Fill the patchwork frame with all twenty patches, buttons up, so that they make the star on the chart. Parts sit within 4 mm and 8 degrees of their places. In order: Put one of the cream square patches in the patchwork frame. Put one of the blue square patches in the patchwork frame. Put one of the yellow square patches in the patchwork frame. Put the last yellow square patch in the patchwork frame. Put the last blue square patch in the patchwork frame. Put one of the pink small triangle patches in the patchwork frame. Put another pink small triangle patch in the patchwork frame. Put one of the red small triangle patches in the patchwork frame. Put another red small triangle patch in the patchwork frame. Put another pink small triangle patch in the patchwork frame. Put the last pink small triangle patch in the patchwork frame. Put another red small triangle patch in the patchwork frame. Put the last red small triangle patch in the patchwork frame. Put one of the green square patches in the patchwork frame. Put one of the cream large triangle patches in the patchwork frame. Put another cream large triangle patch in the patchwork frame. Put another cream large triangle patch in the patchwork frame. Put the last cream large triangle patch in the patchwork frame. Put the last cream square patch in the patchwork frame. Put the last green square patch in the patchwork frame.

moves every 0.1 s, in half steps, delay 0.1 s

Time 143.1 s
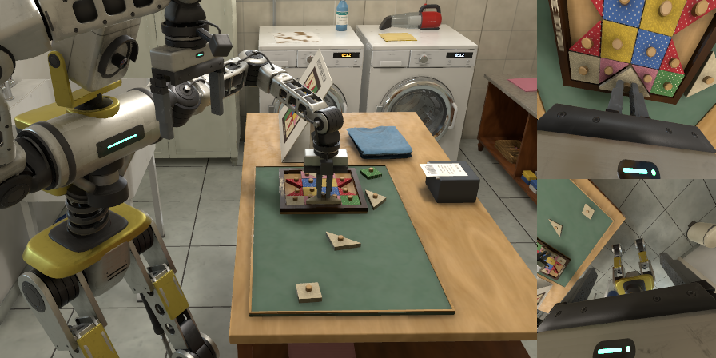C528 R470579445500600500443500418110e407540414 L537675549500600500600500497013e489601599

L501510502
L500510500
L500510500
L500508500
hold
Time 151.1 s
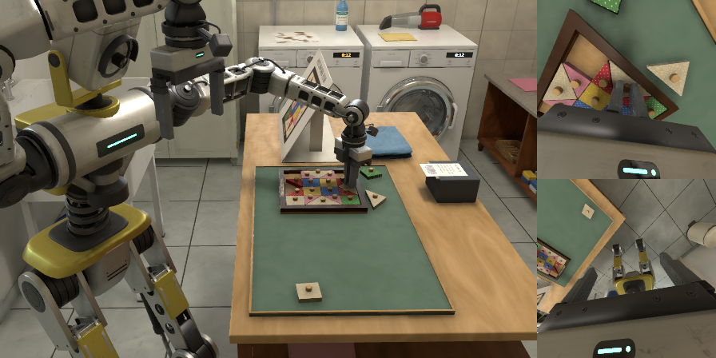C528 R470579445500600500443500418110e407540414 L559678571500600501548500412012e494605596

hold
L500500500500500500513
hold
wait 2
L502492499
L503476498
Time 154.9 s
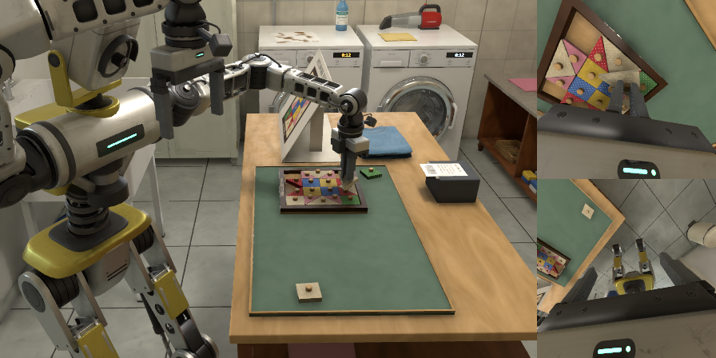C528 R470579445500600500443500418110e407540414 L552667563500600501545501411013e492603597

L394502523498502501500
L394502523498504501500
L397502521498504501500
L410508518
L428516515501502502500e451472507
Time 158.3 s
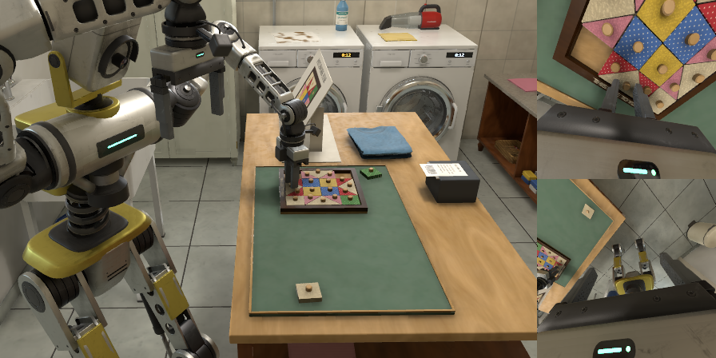C528 R470579445500600500443500418110e407540414 L517676571500600501541501409026e468583607

L505472419
L505486403500498500500
L506496396
L507500393498498501500
L506502391498498501500
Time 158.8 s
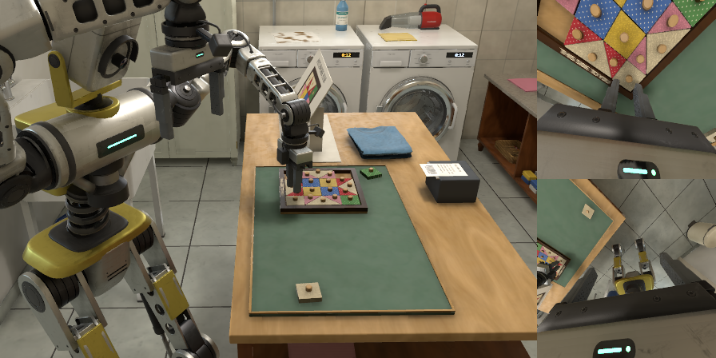C528 R470579445500600500443500418110e407540414 L518670550500600501543501410026e479590604

L507502393500498500500
L507500393500498500500
L507500393e576574428
L507500393499498498500
L507500393499498498500
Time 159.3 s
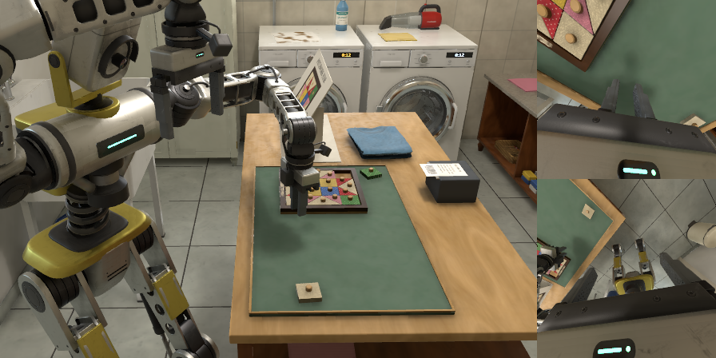C528 R470579445500600500443500418110e407540414 L519670521499600501544501410026e500611590

L505502394500498500500
L505502394500498500500
L504500392
L506500391499498498500
L507500393
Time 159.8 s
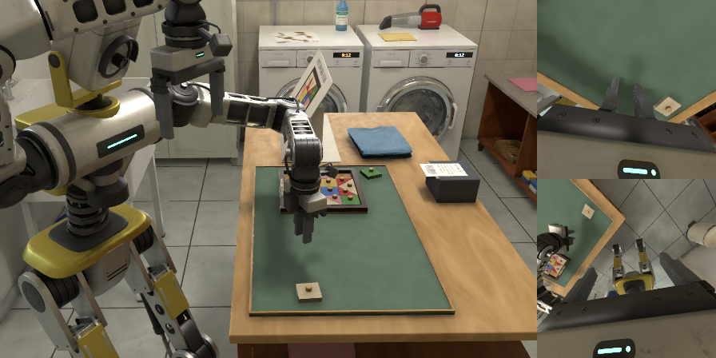C528 R470579445500600500443500418110e407540414 L520670493500600501546501411026e514624564

L506502396500498500500
L504504404
L504510417497498499500
L504514441497498499500
L503522469
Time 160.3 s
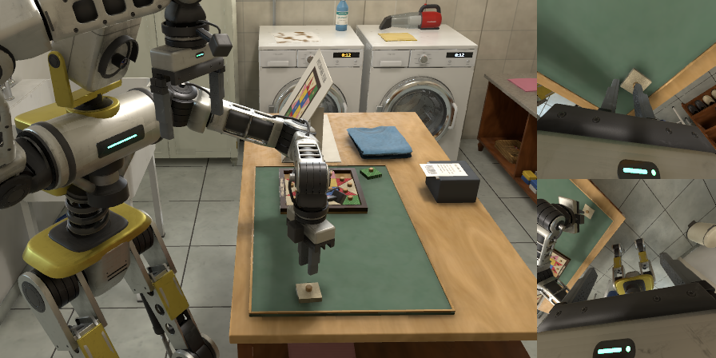C528 R470579444500600500443500418110e407540414 L521671466500600501548501412026e517628537

L502520487
L501512497
L500504500
hold
hold
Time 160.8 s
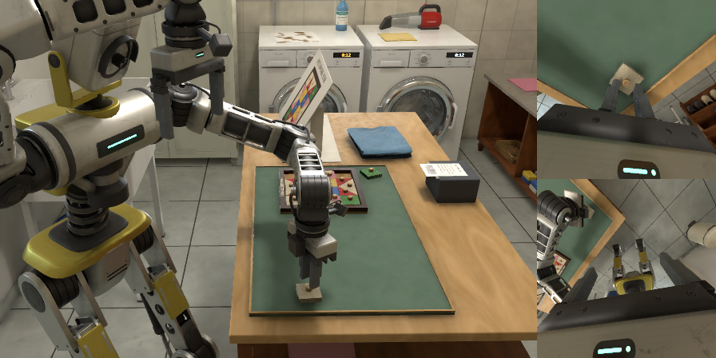C528 R470579445500600500443500418110e407540414 L522675462500600500548500412026e517629533

L500518500
L498532501
L498528501
L500512500
hold
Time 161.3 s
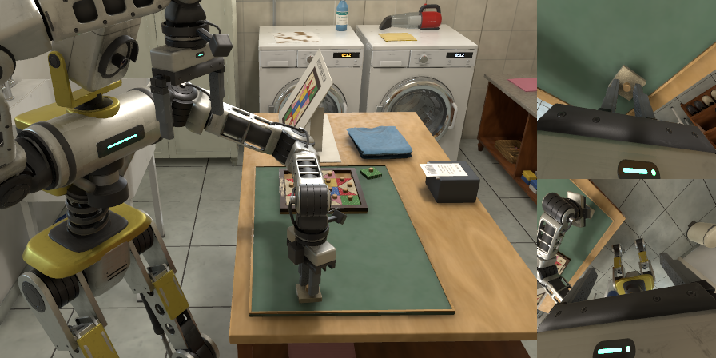C528 R470579445500600500443500418110e407540414 L521680462500600500548500412026e516631533

hold
L500500500500500500475
hold
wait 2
L500498500
L500484500
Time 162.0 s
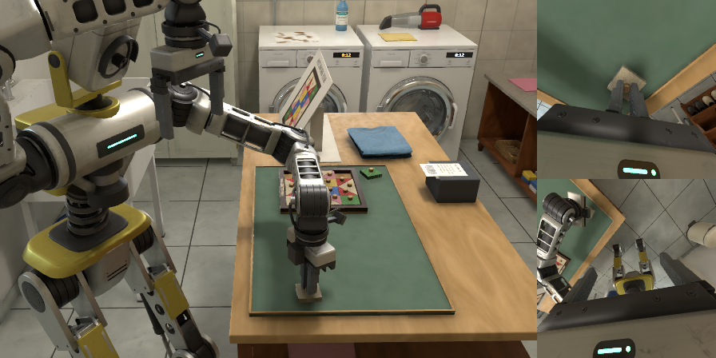C528 R470579445500600500443500418110e407540414 L521680462500600500548500412013e516631533

L502466503
L507448526
L512440550500502500500
L521458578
L526480596
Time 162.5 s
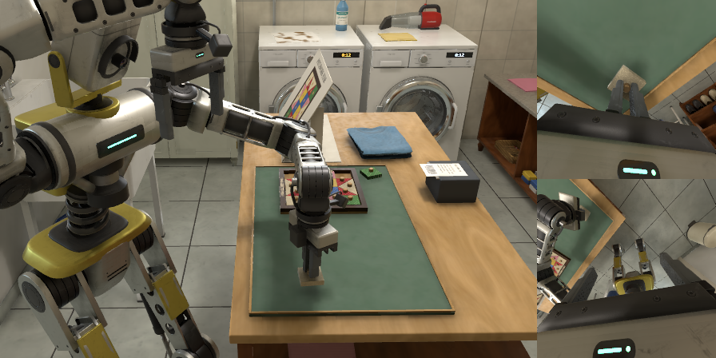C528 R470579444500600500443500418110e407540414 L523670467500600500548500412013e518627538

L527496606501502502500
L527500606
L527500606500502500500
L527498606500502500500
L527500606502504499500
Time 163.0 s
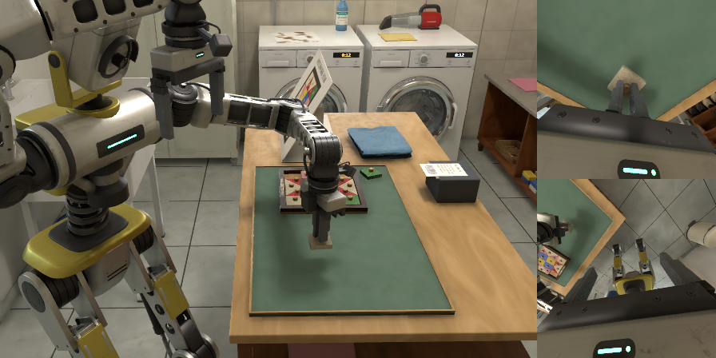C528 R470579445500600500443500418110e407540414 L530668494500600500546500411013e514622564

L527500606
L529500605501502502500
L529500605
L527500606500502500500
L527500606
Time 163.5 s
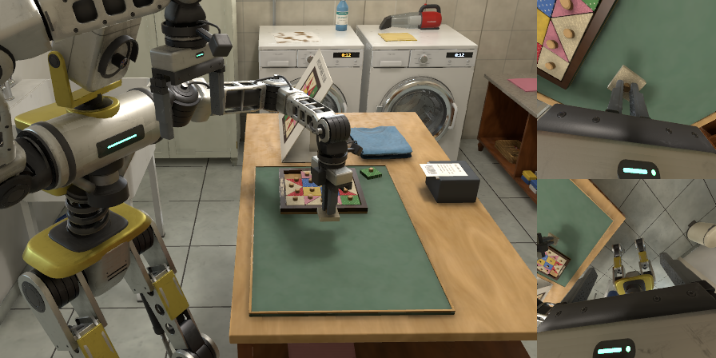C528 R470579445500600500443500418110e407540414 L538668522499600500544500410013e504613585

L527500606502502499500
L529498605
L527498606500502500500
L527500606500502500500
L527500606500502500500
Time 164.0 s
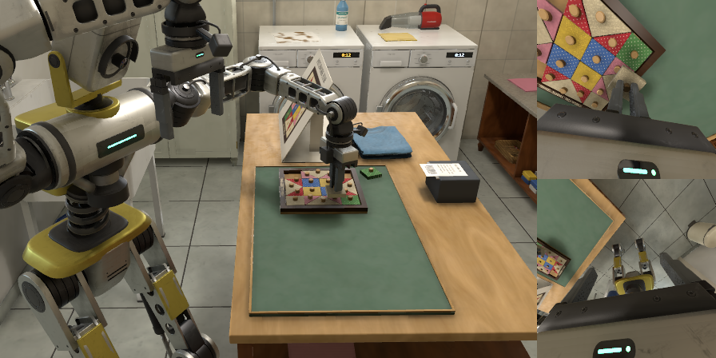C528 R470579445500600500443500418110e407540414 L546668551500600500542500409013e492603597

L527500606502502499500
L527500606502504499500
L527502602
L525508589
L519514572500502500500
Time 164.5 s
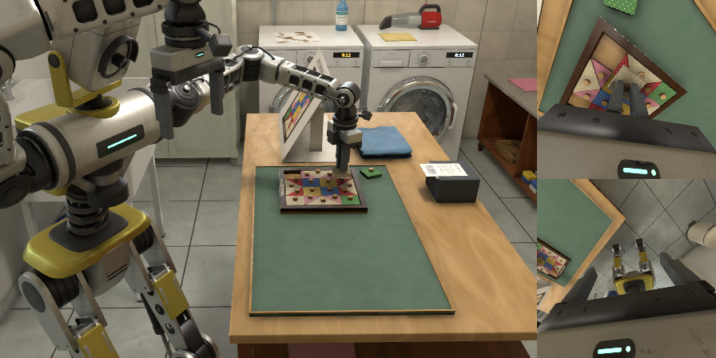C528 R470579445500600500443500418110e407540414 L554668579500600500540500408013e487598601

L512520546
L505524522
L502520508
L501512502
L500506500
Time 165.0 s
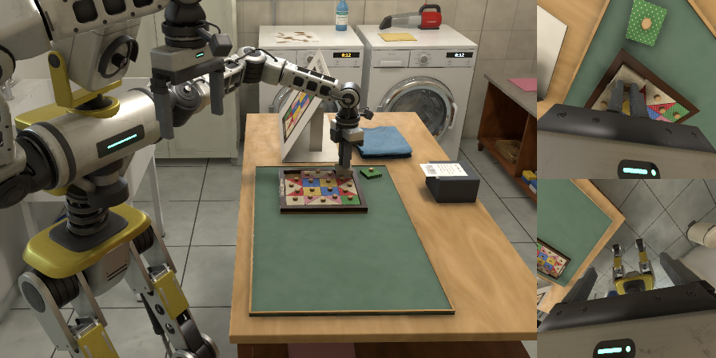C528 R470579445500600500443500418110e407540414 L557673590500600500539500408013e488599600

L499504498
hold
hold
hold
L500502500
L500506500
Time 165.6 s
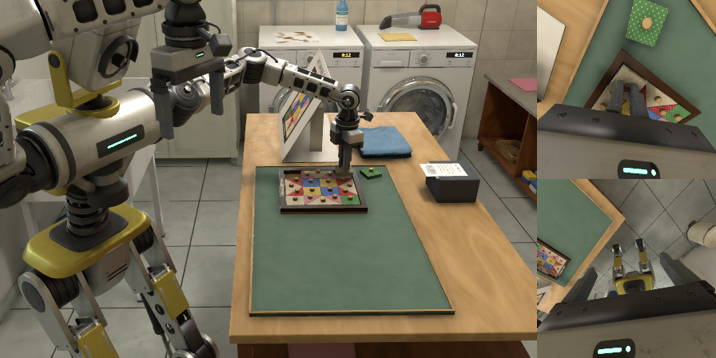C528 R470579445500600500443500418110e407540414 L557674590500600500539500408013e488599600

L500510500
L500510500
L499510498
L499510498
L499512498
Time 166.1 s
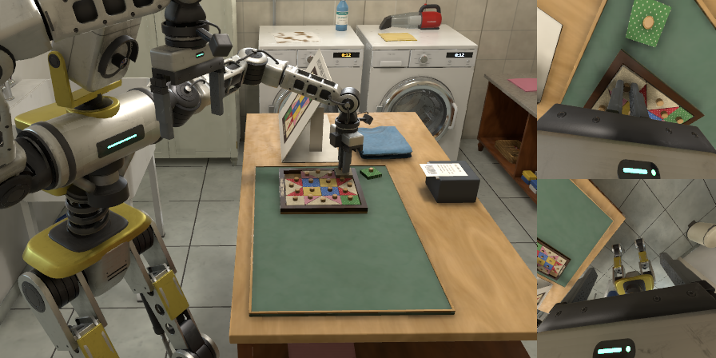C528 R470579445500600500443500418110e407540414 L557676590500600500539500408013e488600600

L500512500
L500510500
hold
hold
L500500500500500500513
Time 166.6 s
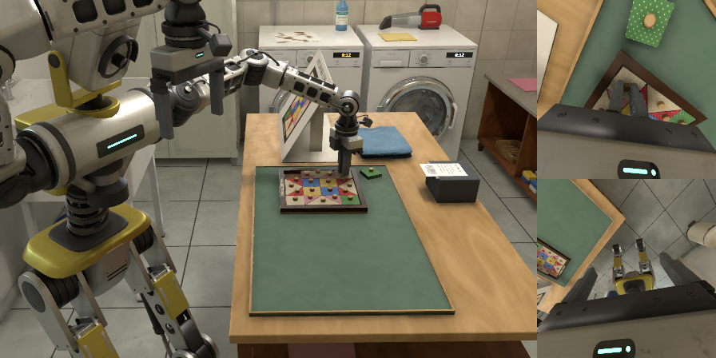C528 R470579445500600500443500418110e407540414 L556678589500600500539500408013e489600600

hold
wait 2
L500498500
L500488500
L505474502500498500500
L525464509501494497500
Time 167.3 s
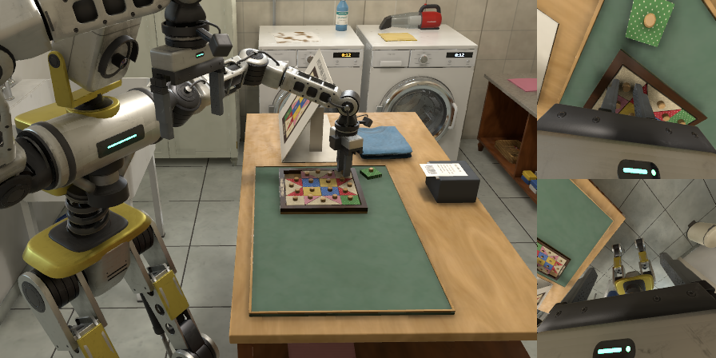C528 R470579445500600500443500418110e407540414 L556677589500600500539500408026e489600600

L549464518503488496500
L569476525503482496500
L578492530503480496500
L572506526504482495500
L557514521504486495500
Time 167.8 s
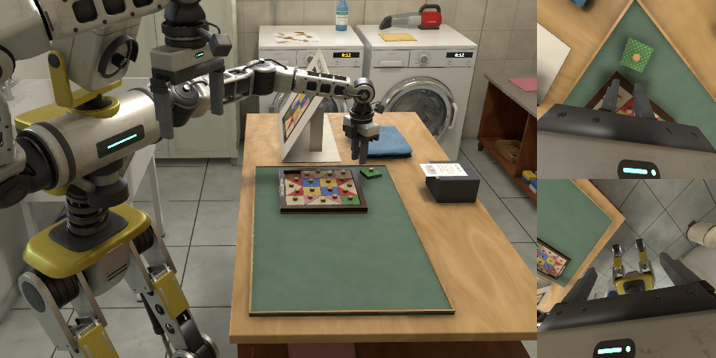C528 R470579445500600500443500418110e407540414 L570670594503600502550500413026e497608593

L536518514503490496500
L516520507
L506514503
hold
L502502499
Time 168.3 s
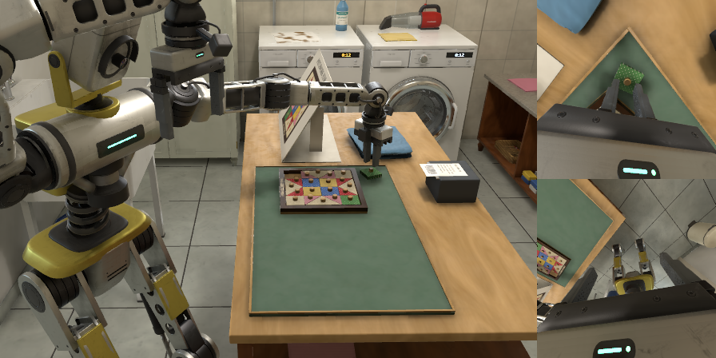C528 R470579445500600500443500418110e407540414 L578674597504600503557500418026e505614584

L500502500
hold
hold
L500518500
L502534499
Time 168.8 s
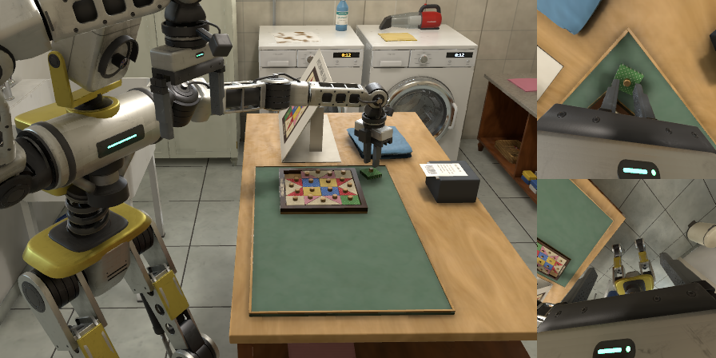C528 R470579445500600500443500418110e407540414 L579675597505600504557500417026e505614584

L502530499
L500512500
L500502500
hold
hold
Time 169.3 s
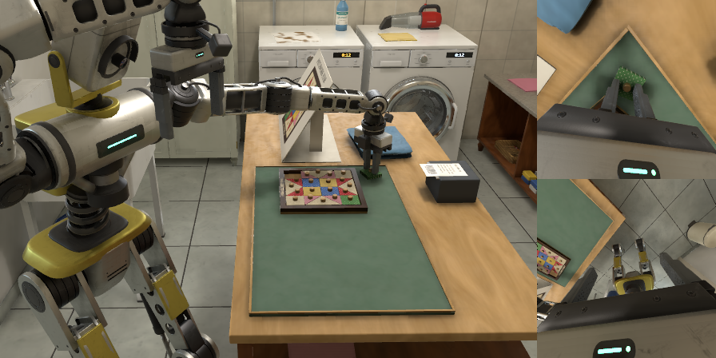C528 R470579445500600500443500418110e407540414 L579680597505600504556500417026e506616582

L500500500500500500475
hold
hold
hold
L500498500
L500484500
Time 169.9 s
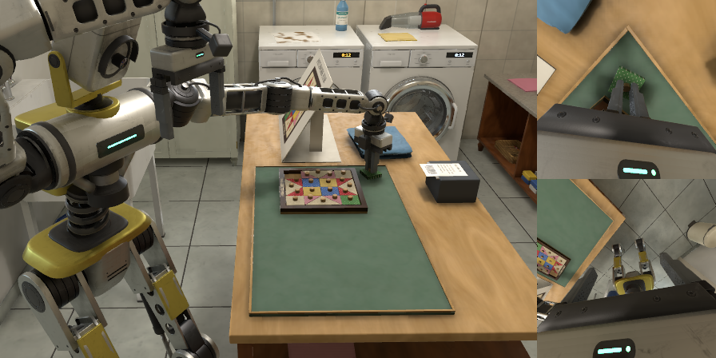C528 R470579445500600500443500418110e407540414 L579680597505600504556500417012e506616582

L496468500
L476448498500504500500
L453440494500508500500
L426454491500514500500
L408478487500516500500
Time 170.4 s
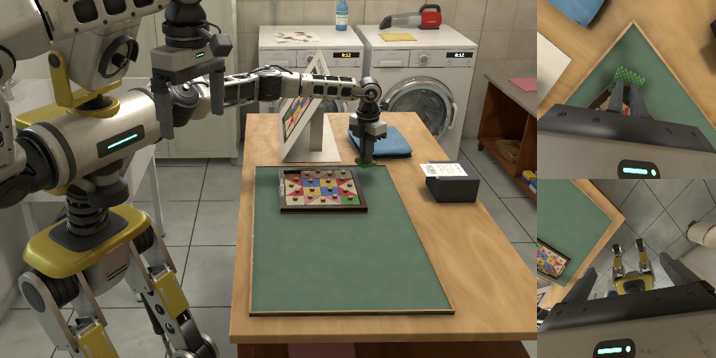C528 R470579445500600500443500418110e407540414 L572669596506600504553500415012e499610591

L395494485498518501500e415418557
L390498484497518502500
L387500483497518502500
L388502485499518503500
L391502485499520503500
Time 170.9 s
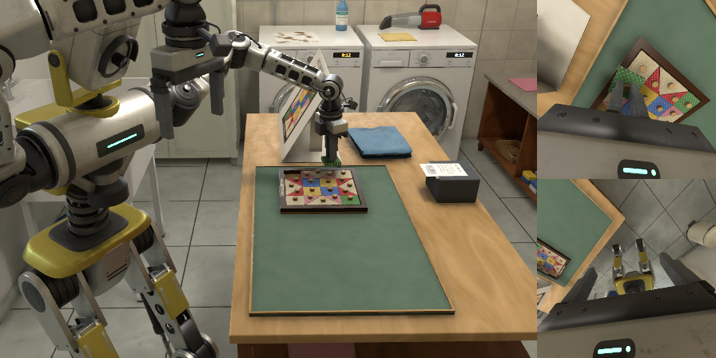C528 R470579445500600500443500418110e407540414 L544667593506600503538501408012e477589605

L394502486498520501500
L405508486498516501500
L422514488498512501500e448476501
L452522492499508503500e472496504
L476524498500504500500e492502502
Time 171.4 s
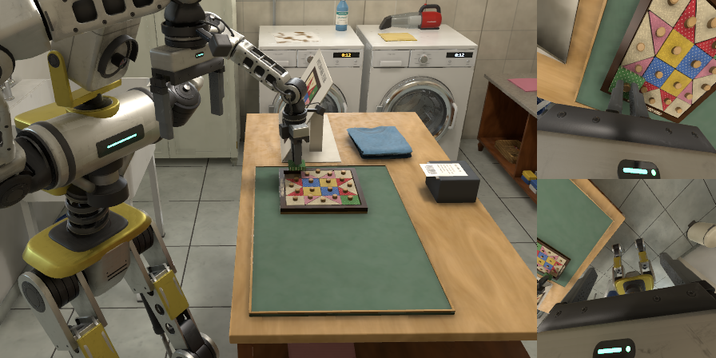C528 R470579445500600500443500418110e407540414 L520669590506600502525500403012e459577607

L493520499500502500500
L497514499
L500508500
hold
hold
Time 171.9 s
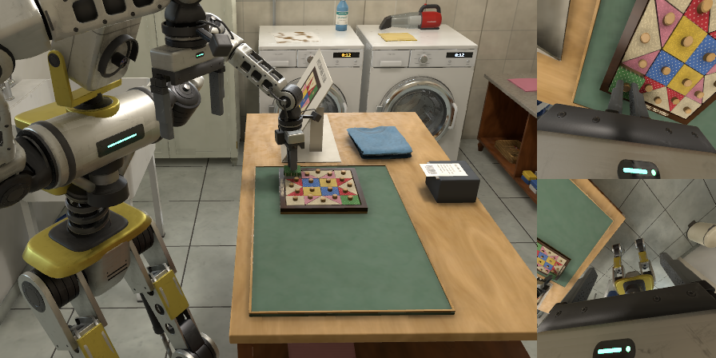C528 R470579445500600500443500418110e407540414 L518673590506600502524500403012e459578607

L500500500
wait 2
L502502499
L502506499
L502510499
L502510499
L502510499
L502510499
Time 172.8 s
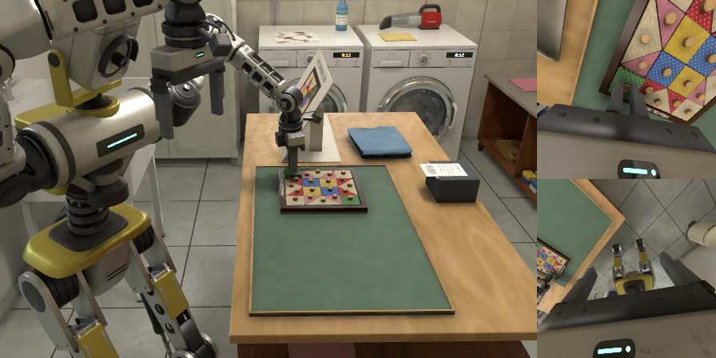C528 R470579445500600500443500418110e407540414 L519675590506600502523500403012e460578607

L502512499
L500512500
L500510500
L500506500
hold
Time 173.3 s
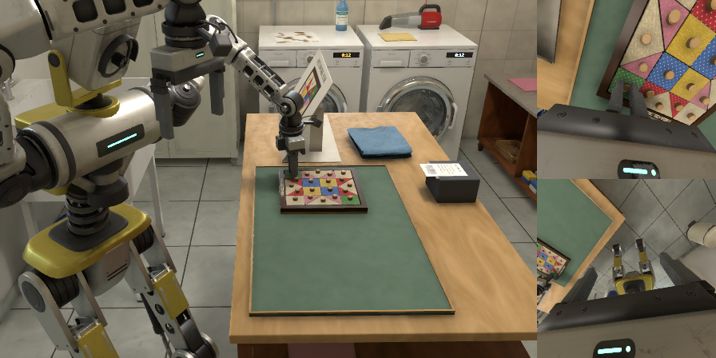C528 R470579445500600500443500418110e407540414 L519678589506600502524500403012e462579607

hold
L500502500500500500513
hold
hold
L500500500
L500498500
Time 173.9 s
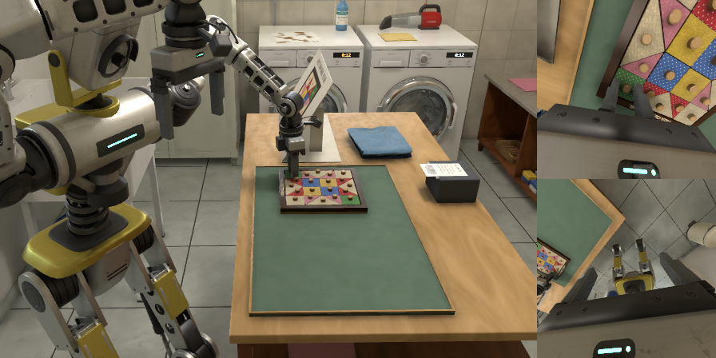C528 R470579445500600500443500418110e407540414 L519678589506600502524500403025e462579607

L500486500
L501470497500500500514
L501450493
L502432487500500500539
L506416474499500503500
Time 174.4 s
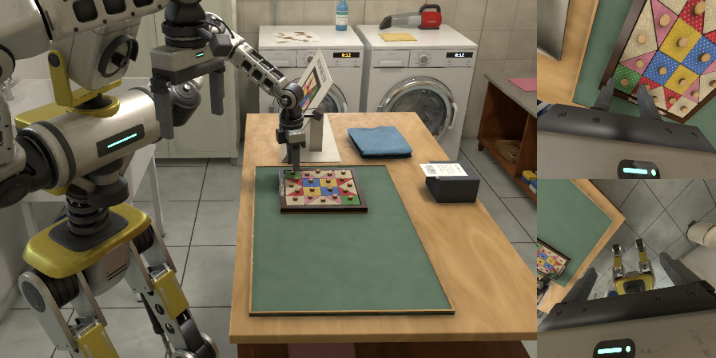C528 R470579445500600500443500418110e407540414 L519670588506600502524500403054e459577607

L509408458500500504540
L510410444498500505532e499496498
L511420437498500505500
L511434437498500505500
L510450444498500505500
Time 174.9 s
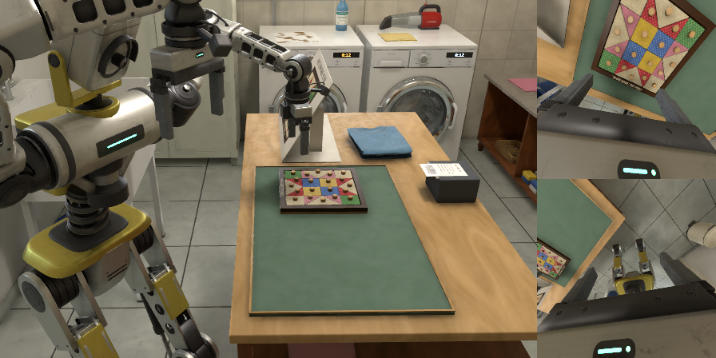C528 R470579445500600500443500418110e407540414 L521647576502600501523501403110e457574606

L508468457
L507482471
L503492485498500501500
hold
hold
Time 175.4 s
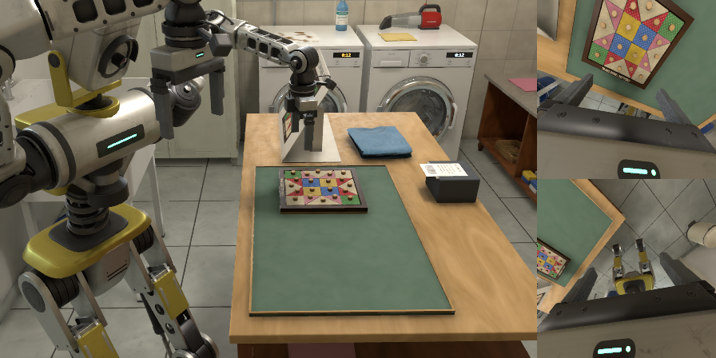C528 R470579445500600500443500418110e407540414 L523641567500600500524500403110e463575606

hold
hold
hold
hold
hold
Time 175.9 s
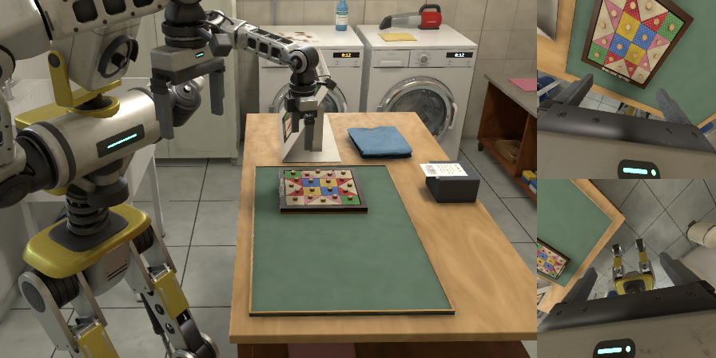C528 R470579445500600500443500418110e407540414 L523641567500600500524500403110e463575606

hold
hold
hold
hold
hold
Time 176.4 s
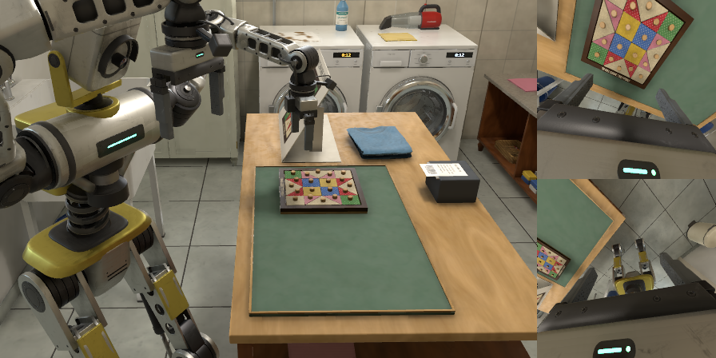C528 R470579445500600500443500418110e407540414 L523641567500600500524500403110e463575606

done
